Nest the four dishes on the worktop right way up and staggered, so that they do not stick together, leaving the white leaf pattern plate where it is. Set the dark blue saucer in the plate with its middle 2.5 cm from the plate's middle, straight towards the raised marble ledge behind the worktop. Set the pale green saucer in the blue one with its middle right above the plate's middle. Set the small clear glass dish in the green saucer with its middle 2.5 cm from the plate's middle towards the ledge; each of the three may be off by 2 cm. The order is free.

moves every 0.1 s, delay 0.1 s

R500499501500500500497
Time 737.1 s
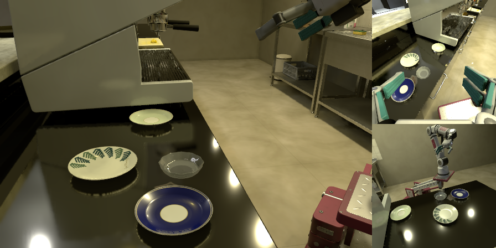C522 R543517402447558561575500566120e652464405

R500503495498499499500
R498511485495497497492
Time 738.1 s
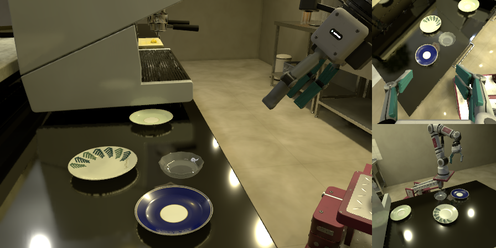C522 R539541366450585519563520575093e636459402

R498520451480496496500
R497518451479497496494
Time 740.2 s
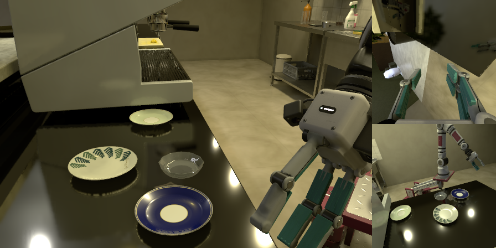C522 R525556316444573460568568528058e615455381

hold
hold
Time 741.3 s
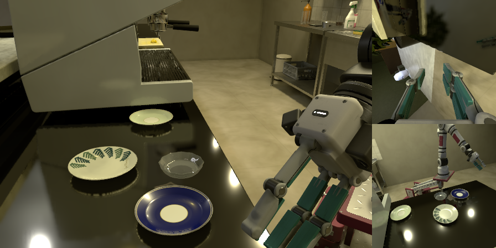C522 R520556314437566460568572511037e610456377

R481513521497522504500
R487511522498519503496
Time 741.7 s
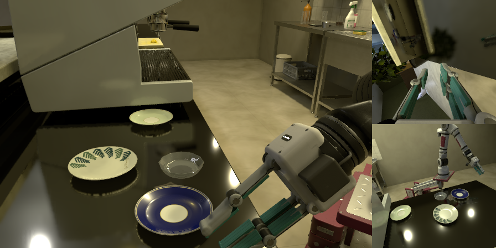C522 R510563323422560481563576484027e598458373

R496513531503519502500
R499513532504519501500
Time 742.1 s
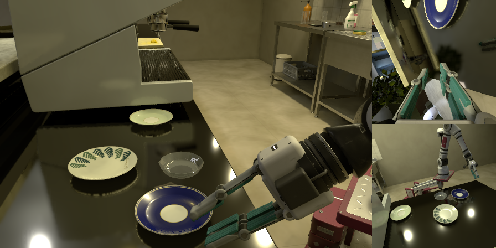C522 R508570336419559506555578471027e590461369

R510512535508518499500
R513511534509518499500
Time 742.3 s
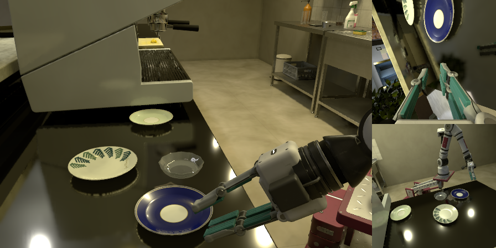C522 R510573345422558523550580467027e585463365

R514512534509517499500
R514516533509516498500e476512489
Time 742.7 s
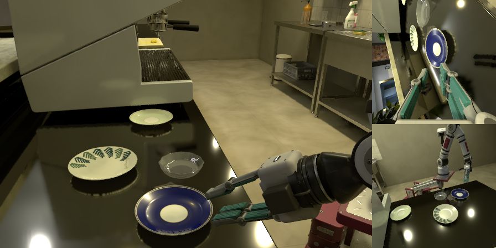C522 R516580359432555548544583467027e576468361

R500517505
hold
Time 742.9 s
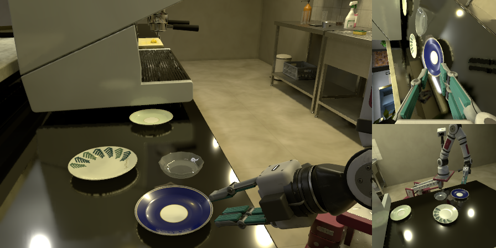C522 R516585361434555552543584466027e572470359

hold
hold
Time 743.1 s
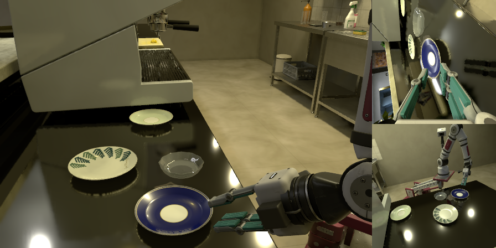C522 R516586361434554552543584466027e572471358

hold
hold
R501497501
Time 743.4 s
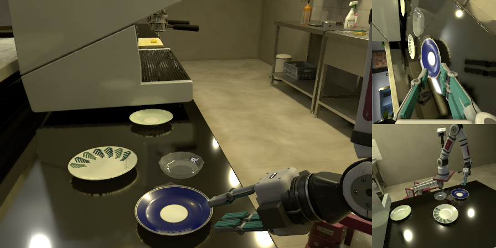C522 R516586361434555552543584466027e572471358

hold
hold
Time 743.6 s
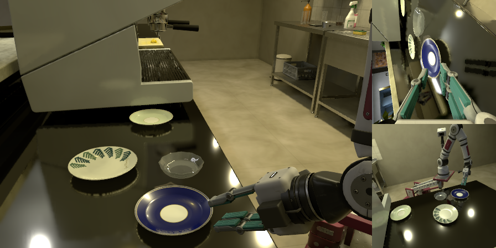C522 R516585361434555552543584466027e572470359

R500500501500500500497
R497506504
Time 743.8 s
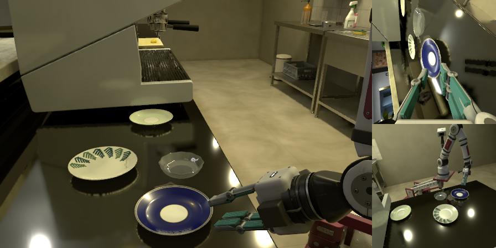C522 R516586361434555551543584466027e572470359

R495512507501500500500
R493516509
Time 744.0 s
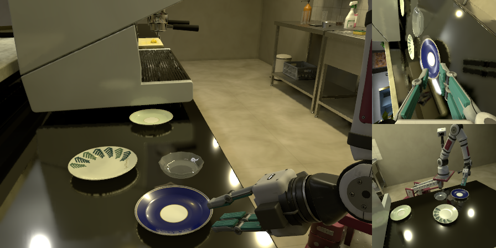C522 R515588362434555552543584466024e571471358

R492517510
R490513511
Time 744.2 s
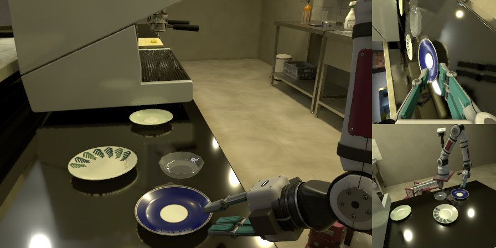C522 R513593364434554552543584467024e565475357

R490508510
R490503510
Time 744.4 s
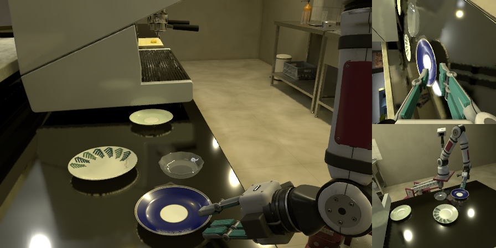C522 R511594366434554552543584467024e563477357

R491500508500499500500
R495498505
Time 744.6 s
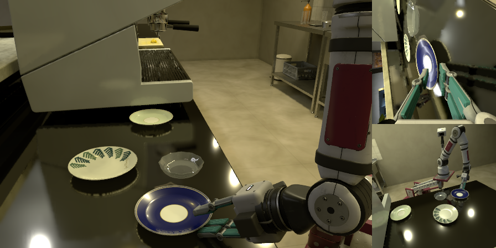C522 R509595368434554552543584467024e562477357

R499498502
hold
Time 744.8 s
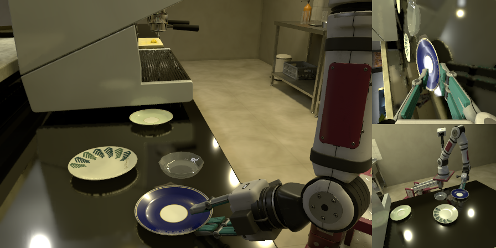C522 R508595369434554552543584467024e561478358

R500498501500500500476
hold
hold
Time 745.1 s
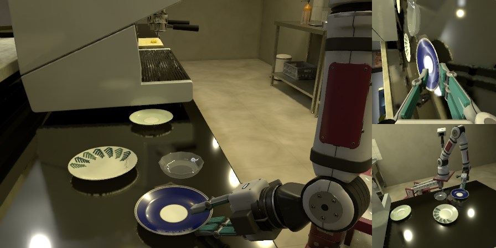C522 R508595369434554552543584467015e561477358

hold
hold
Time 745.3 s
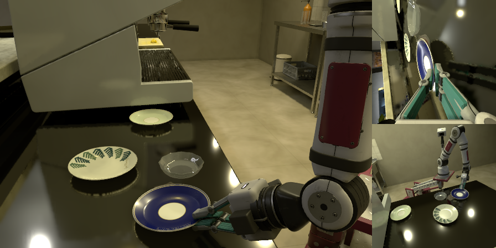C522 R508595369434554552543584467003e561477358

hold
hold
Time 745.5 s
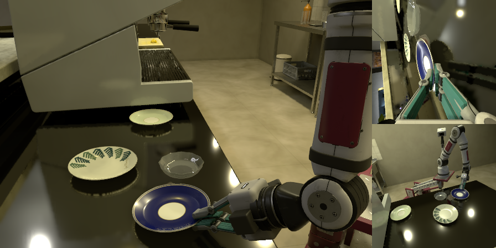C522 R508595369434555552543584467003e561477358

hold
R501487500
R500476501
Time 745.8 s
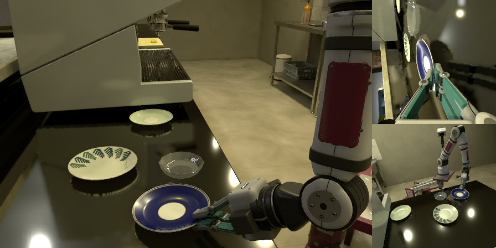C522 R508595369434555552544584467003e561477358

R496467507500498501500e525478519
R490465515500495501500e526478525
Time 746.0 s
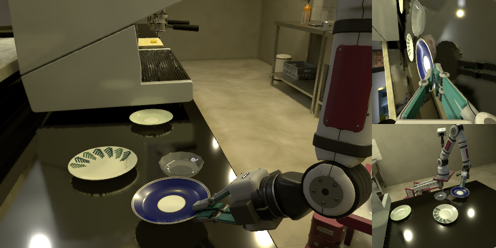C522 R507589369434555551544584467003e565474360

R481472526500491501500e521483528
R473484535501488502500
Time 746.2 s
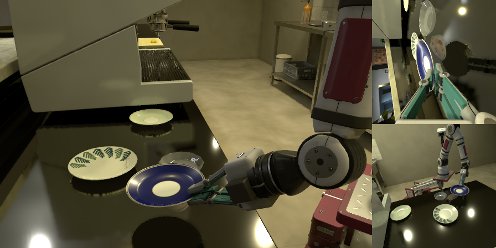C522 R503581375430555546546584470003e574467369

R469492540501487502500
R469495541501486501500
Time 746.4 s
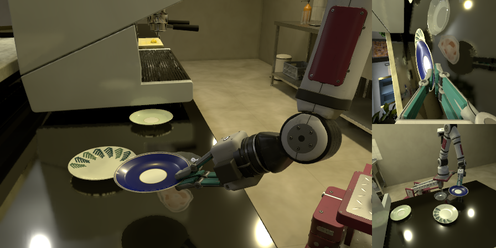C522 R498580381426554541547584474003e574467372

R469497541501486501500
R469499542500486502500e489505536
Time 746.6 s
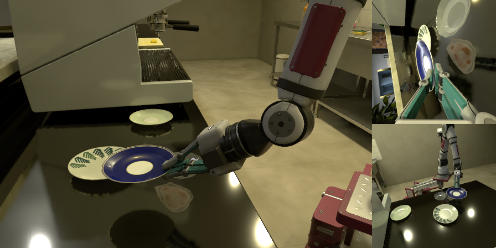C522 R491580390422554533550584479003e574466378

R470501542500486502500e487508540
R470502542500486501500e487510542
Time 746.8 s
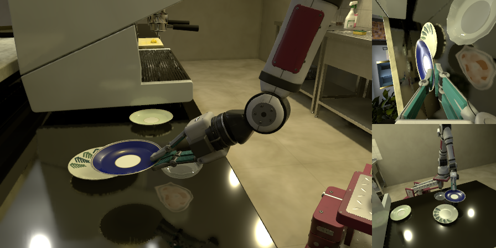C522 R483580400418553522551585486003e571468389

R469503540501486501500e487513543
R470504540500487502500
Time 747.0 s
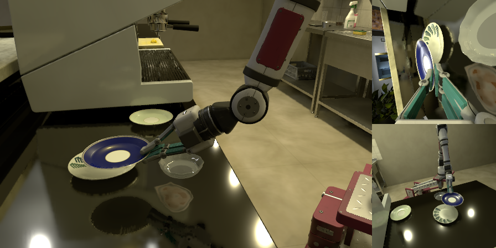C522 R478581407417553516552585490003e569469394

R471506540500487502500
R474506536500488501500
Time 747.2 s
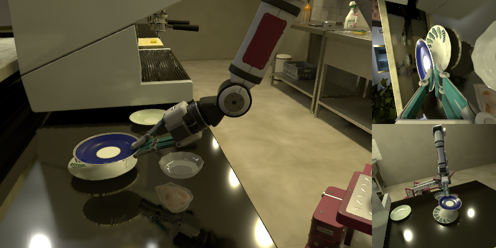C522 R470583418415552505552585497003e566475408

R480505528500491501500
R486503520500493501500
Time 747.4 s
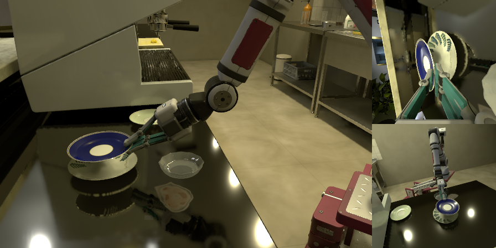C522 R465584424415552499552585501003e565478416

R493501510
hold
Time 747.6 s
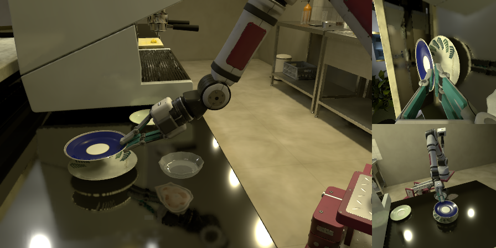C522 R463585427415552496552585502003e565480420

hold
hold
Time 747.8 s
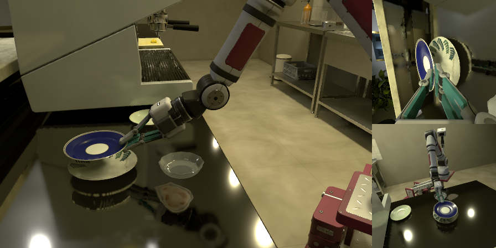C522 R463585427415552496552585502003e564480420

hold
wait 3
R498503498e496505505
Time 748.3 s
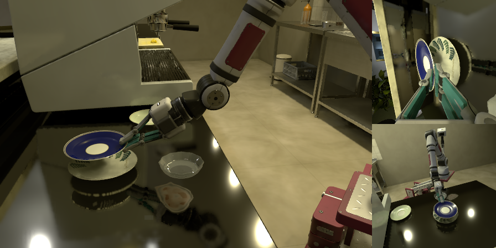C522 R463585427415552496552585502003e564480420

R494510497e490510505
R492514498
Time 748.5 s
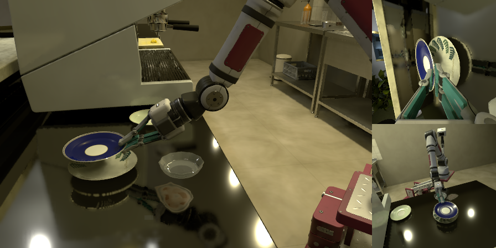C522 R462587426415552496552585502003e564481421

R493513498
R496510499
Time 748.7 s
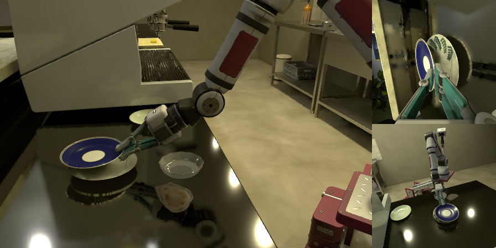C522 R460591426415552496552585502003e561484421

R500507500
R501503500
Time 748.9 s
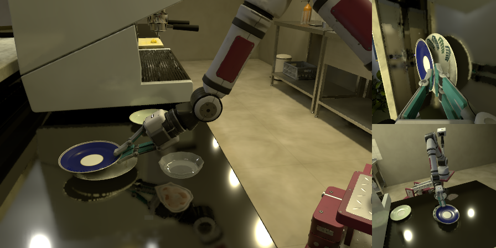C522 R460593425415552496552585502003e558486422

R501500500500500500510
R501499500500500499508
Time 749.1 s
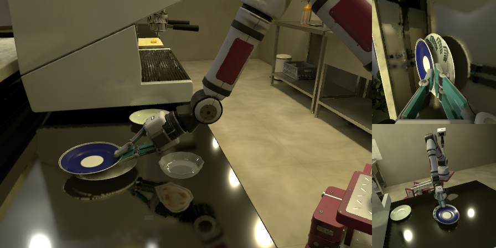C522 R460594425414552496552586502003e558487422

R501498500
hold
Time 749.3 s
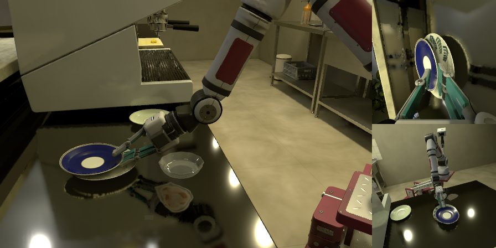C522 R460594425415552496552585502014e558487422

R501497500500500499500
R501497499500500494500
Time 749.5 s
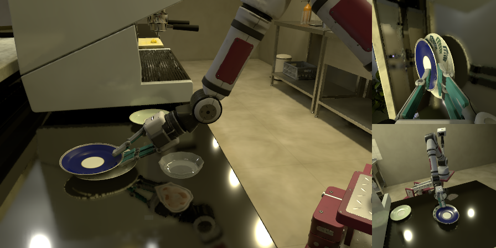C522 R460594425415553496553585502014e558487422

R501497499500500489503
R500497500501500485500
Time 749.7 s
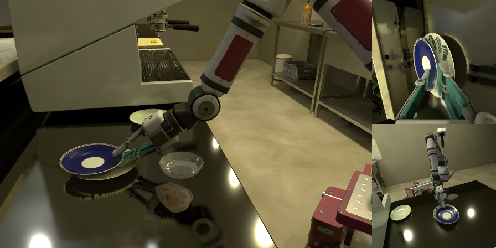C522 R460594425418557496557582502014e558486421

R501498500501500484500
R501497500501500484500
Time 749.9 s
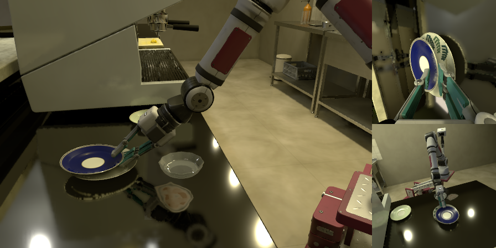C522 R459594425426567497567575503017e560484421

R501497501501500484503
R501498501501500484500
